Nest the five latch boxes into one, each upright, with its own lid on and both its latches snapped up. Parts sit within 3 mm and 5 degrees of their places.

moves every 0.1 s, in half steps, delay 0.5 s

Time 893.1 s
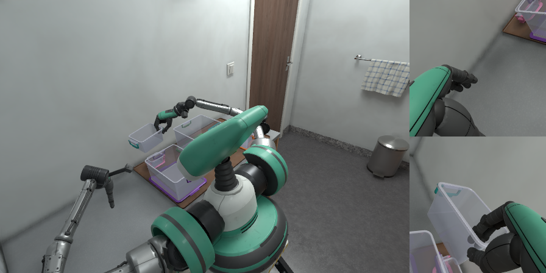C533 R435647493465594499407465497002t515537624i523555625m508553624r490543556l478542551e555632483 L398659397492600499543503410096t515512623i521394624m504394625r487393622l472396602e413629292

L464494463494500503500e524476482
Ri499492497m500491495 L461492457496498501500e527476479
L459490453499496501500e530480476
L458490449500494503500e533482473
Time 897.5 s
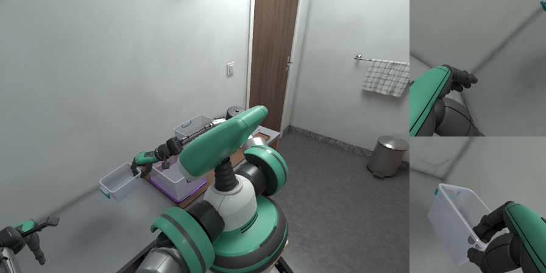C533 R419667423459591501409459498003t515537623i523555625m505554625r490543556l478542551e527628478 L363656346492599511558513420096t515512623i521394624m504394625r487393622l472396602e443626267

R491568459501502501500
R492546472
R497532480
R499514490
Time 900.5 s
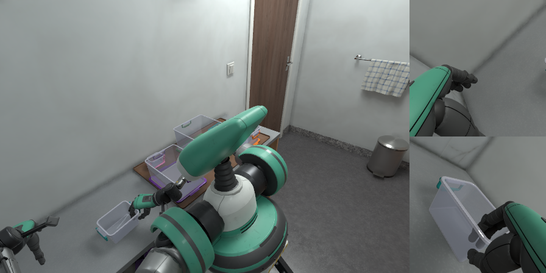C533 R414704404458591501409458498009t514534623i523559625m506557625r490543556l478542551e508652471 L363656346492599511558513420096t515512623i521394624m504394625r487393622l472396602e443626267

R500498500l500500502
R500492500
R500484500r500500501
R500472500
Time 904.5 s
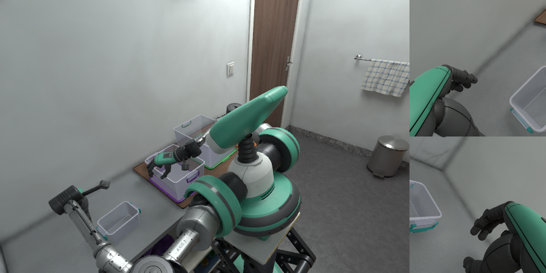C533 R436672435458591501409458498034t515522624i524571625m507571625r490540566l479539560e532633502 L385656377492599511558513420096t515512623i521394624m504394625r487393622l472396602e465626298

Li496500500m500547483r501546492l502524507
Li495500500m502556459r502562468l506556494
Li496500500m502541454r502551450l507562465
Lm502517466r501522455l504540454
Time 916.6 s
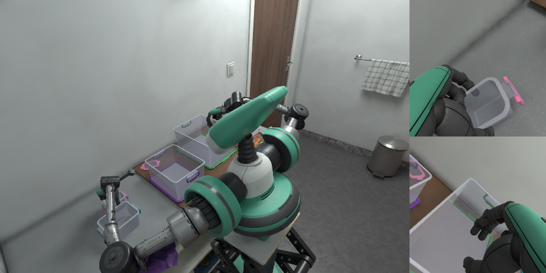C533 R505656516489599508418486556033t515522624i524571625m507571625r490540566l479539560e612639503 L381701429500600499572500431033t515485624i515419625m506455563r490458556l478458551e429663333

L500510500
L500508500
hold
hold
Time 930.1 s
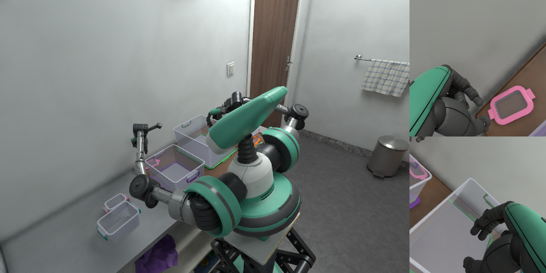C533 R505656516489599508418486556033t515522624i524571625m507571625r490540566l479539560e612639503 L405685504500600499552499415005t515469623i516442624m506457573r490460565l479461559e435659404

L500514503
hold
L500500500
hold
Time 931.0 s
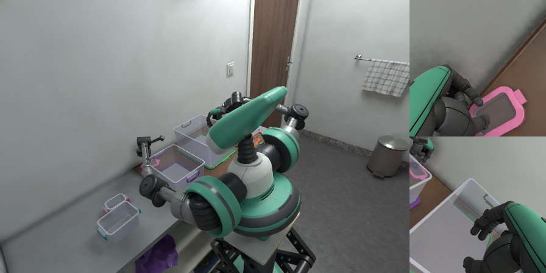C533 R505656516489599508418486556033t515522624i524571625m507571625r490540566l479539560e612639503 L404704511500600500548500412005t515468624i516439625m506457575r490460566l479461560e440664408

L503520503499502499500
L503526503
L501526501500500500500
L500522500
L499516499
L500510500
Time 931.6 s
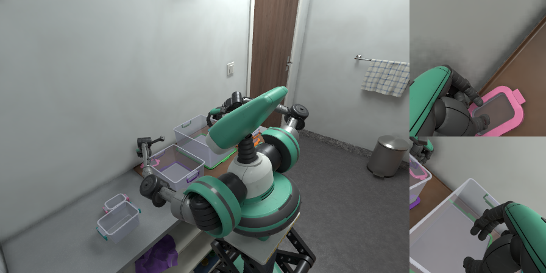C533 R505656515489599508418486556033t515522624i524571625m507571625r490540566l479539560e612639503 L404706511500600500548500412005t515468624i516439625m506457575r490460566l479461560e441665409

Lt500497499i500502499m500500499
Lt501493498i501506498m500500497r500500498l500500498
Lt501489497i502510497r500500497l501500497
L499508499m500500497
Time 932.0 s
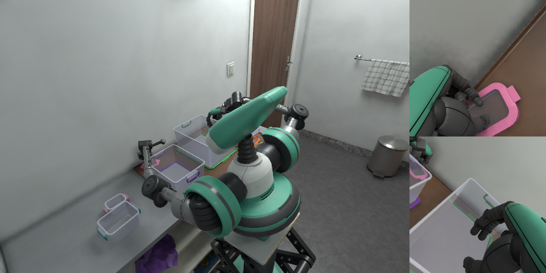C533 R505656515489599508418486556033t515522624i524571625m507571625r490540566l479539560e612639503 L404710511500600500548500412005t515468624i516439625m506457575r490460566l479461560e442666409

L500506497m500500497r500500497l501499497
L500502492t499508503i498491503m500500502r500500502l500500502
L500500486t499510503m500500502r500500502l500500502
L502498476t499512503m500501503r500500503l500501502
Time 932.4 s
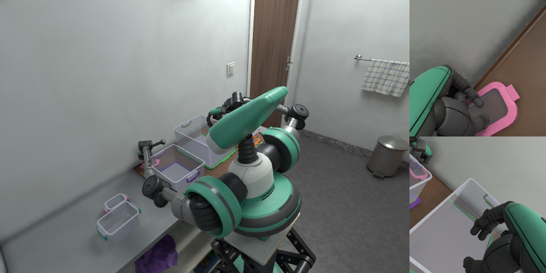C533 R505656515489599508418486556033t515522624i524571625m507571625r490540566l479539560e612639503 L404711511500600500548500412000t516463623i517445623m506457572r490460564l479461558e442666409

L505496470t499509502i499495502m500500502r500500502l500500502
L502482476t499507501i499496501l500500501e480500472
L502468487t500503500
L500464497t500497499i500500499
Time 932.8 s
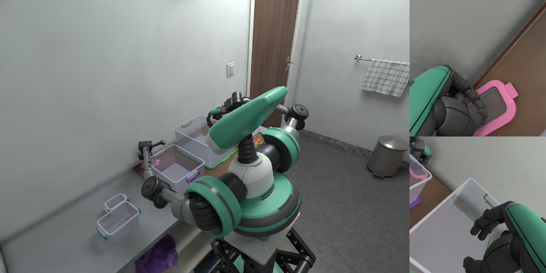C533 R505656516489599508418486556033t515522624i524571625m507571625r490540566l479539560e612639503 L405711510500600500548500412000t515463624i516443624m506457572r490460564l479461558e440667407

L501470501i500501499
Lt500496500
L500494500
hold
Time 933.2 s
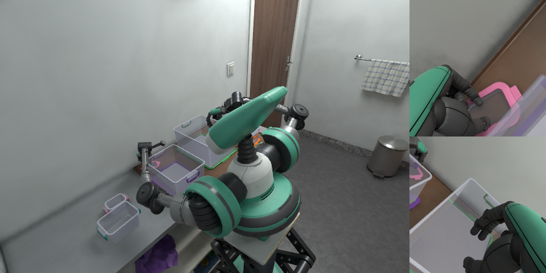C533 R505656515489599508418486556033t515522624i524571625m507571625r490540566l479539560e612639503 L405707505500600500548500412010t514472625i515437626m506457574r490460566l479461559e437668402

hold
hold
L501500501500502500500t500506499i499494500
L500500503t500511499i499489500
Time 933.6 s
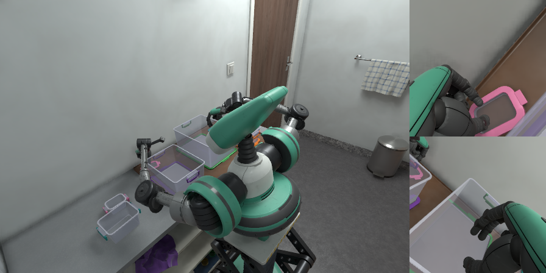C533 R505656516489599508418486556033t515522624i524571625m507571625r490540566l479539560e612639503 L405703506500600500548500412005t515468625i515439625m506456574r490460566l479461559e436667402

L500500503500504500500t500516500i499484501
L499500501t500518500i500482500
L499500501500504500500t500519500i500482500
Lt500519500i500482500
L501500501500502500500t500515500i500486500
L500500500
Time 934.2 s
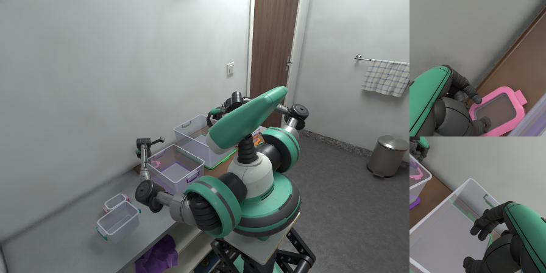C533 R505656516489599508418486556033t515522624i524571625m507571625r490540566l479539560e612639503 L405703506500600500546499411019t515477624i515429625m506456574r490460566l479461559e437666403

hold
hold
hold
L500506500
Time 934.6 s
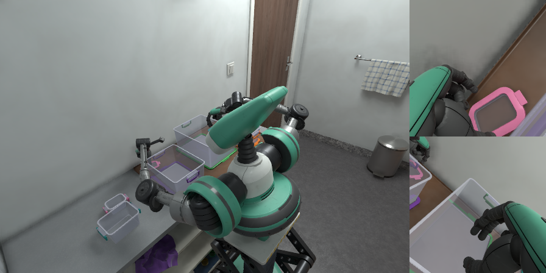C533 R505656515489599508418486556033t515522624i524571625m507571625r490540566l479539560e612639503 L405704506500600500544499410053t515499625i515407626m506456574r490460566l479461559e437666403

L500512503
L501522504501500501500
L503530503
L501532501
L500526500
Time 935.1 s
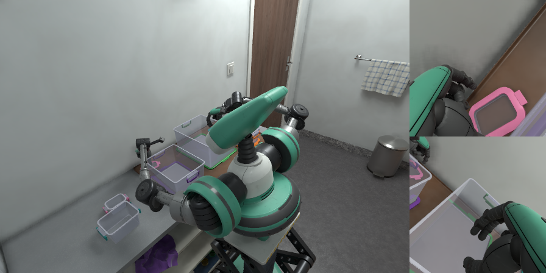C533 R505656515489599508418486556033t515522624i524571625m507571625r490540566l479539560e612639503 L405704506500600500544500410058t515503624i515404625m506456574r490460566l479461559e437666403

L500516500
L501510499
hold
hold
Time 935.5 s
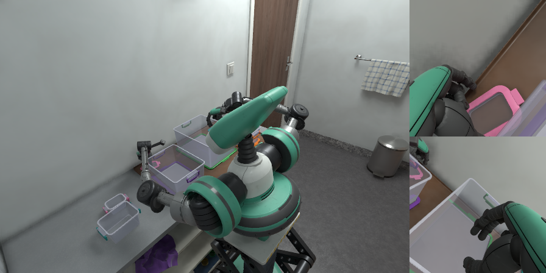C533 R505656515489599508418486556033t515522624i524571625m507571625r490540566l479539560e612639503 L405710507500600500544500410058t515503624i515404625m506456574r490460566l479461559e438669404

Lt501500500
Li501500500
Lt501497500i501503500
Lt501492500i501508500
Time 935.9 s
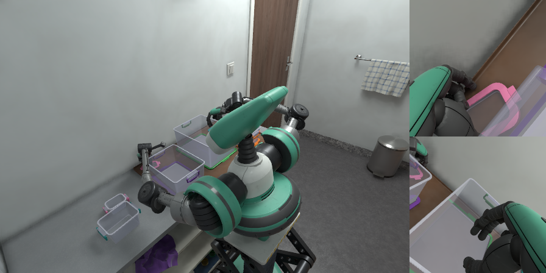C533 R505656515489599508418486556033t515522624i524571625m507571625r490540566l479539560e612639503 L405711507500600500544500410058t514503624i515404625m506456574r490460566l479461559e438669404

Lt501498500i500502500
Lt501492501i500508501m500500499r500500499l500500499
Lt501487501i501512501m500500497r500500497l500500497
Lt501485501i501514501l501500497
Lm500500497r500500497
L499508499t500488500i500510500m500500497r500500497l501499497
L499506499m500500497
L499502499i500510500m500500497r500500497
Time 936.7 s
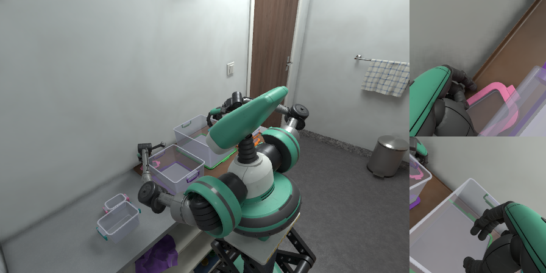C533 R505656515489599508418486556033t515522624i524571625m507571625r490540566l479539560e612639503 L405711507500600501544501410052t515499624i515409626m506456573r490460565l479461558e438669404

L499498499t501489500m500500497r500500497l500500498
L499488499
L499478499t501489500i501511500m500500497r499499497l500500498
L500470500
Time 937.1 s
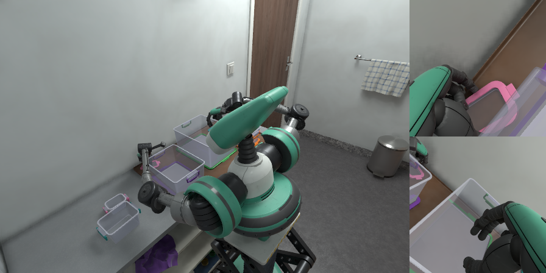C533 R505656515489599508418486556033t515522624i524571625m507571625r490540566l479539560e612639503 L405711507500600501544501410046t515495625i515412626m506456569r491460561l479460555e438669404

L500468500m500500497l500499499
L500470500
L500474500m500499498r500499499l500499499
L500480500
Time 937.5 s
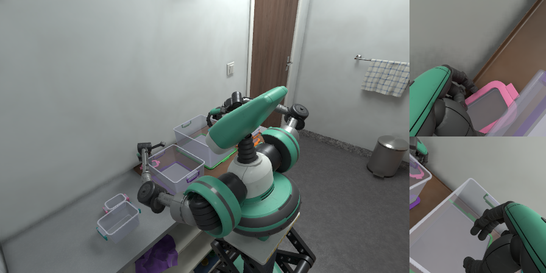C533 R505656516489599508418486556033t515522624i524571625m507571625r490540566l479539560e612639503 L405709507500600500544500410046t515495625i515412626m506456566r490460558l479460553e438668404

L500488500
L501494499
Lr500498499l500499500
L500500500
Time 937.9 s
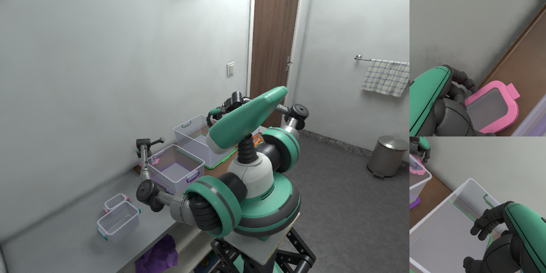C533 R505656515489599508418486556033t515522624i524571625m507571625r490540566l479539560e612639503 L405703507500600500544500410046t515495625i516413626m506456563r490459557l478459552e437666404

hold
hold
hold
B499506500
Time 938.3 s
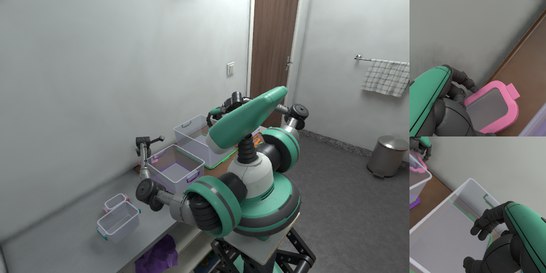C533 R505656515489599508418486556033t515522624i524571625m507571625r490540566l479539560e612639503 L405701507500600500544500410046t515495625i516413626m506455563r490458556l478459551e437666404

B497517500
B495530500
B494541501
B492549501
B491553501
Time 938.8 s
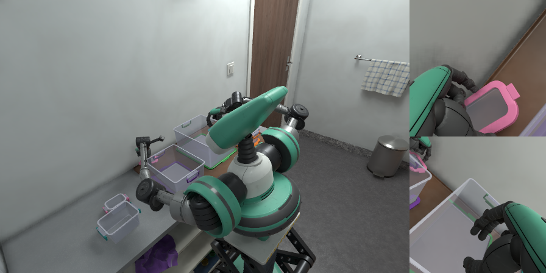C533 R505656515489599508418486556033t515522624i524571625m507571625r490540566l479539560e612639502 L405701507500600500544500410046t515495625i516413626m506455563r490457556l478458551e437666403

B491555501
B492553501
B492549501
B493542501
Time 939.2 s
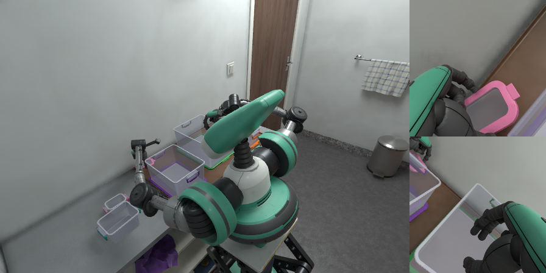C533 R497656504488599508418486556033t515522624i524571625m507571625r490540566l479539560e602639489 L397701496499600500544500410046t515495625i516413626m506455563r490457556l478458551e427665390

B495533500
B497521500
hold
hold
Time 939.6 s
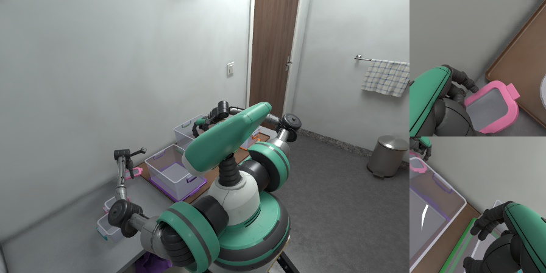C533 R483656485489599508418486556033t515522624i524571625m507571625r490540566l479539560e589639471 L383701476500600500545500411046t515495625i516413626m506455563r490457556l478458551e414666371

hold
hold
hold
hold
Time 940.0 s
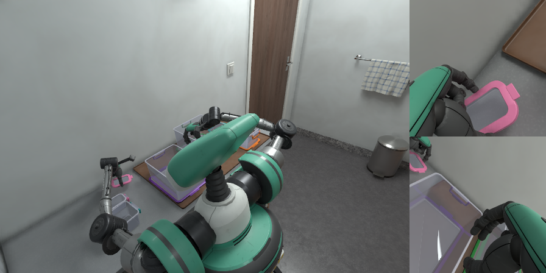C533 R475656474489599508418486555033t515522624i524571625m507571625r490540566l479539560e583639462 L375701465500600501545501411046t515495625i516413626m506455563r490457556l478458551e408666363

hold
hold
hold
hold
